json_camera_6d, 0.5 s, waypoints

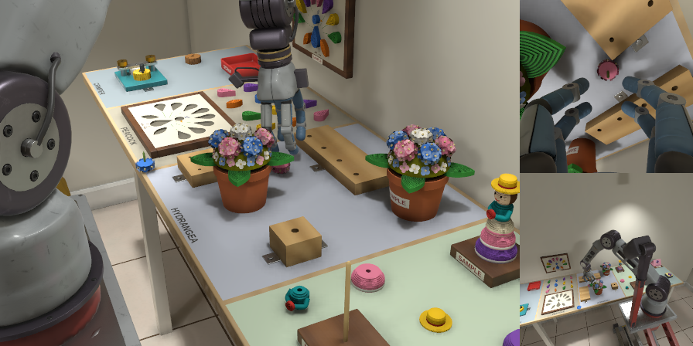R 51 -61 1171, 16 88 45, 27 -47 84, 41, tips 18 -29 147, 18 28 147, -18 28 147, -18 -28 147. Base. Camera 585, -4 -87 -48
{"arm": {"position": [0.051, -0.061, 1.171], "rotation": [-0.949, 0.009, 0.315, 0.273, -0.472, 0.838], "gripper": 0.041, "thumb": [0.018, -0.029, 0.147], "index": [0.018, 0.028, 0.147], "middle": [-0.018, 0.028, 0.147], "ring": [-0.018, -0.028, 0.147]}, "base": [0.000, 0.000, 0.000]}

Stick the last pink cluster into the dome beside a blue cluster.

{"arm": {"position": [0.057, -0.021, 1.200], "rotation": [-0.974, 0.080, 0.211, 0.148, -0.482, 0.864], "gripper": 0.040, "thumb": [0.018, -0.029, 0.147], "index": [0.018, 0.028, 0.147], "middle": [-0.018, 0.028, 0.147], "ring": [-0.018, -0.028, 0.147]}, "base": [0.000, 0.000, 0.000]}
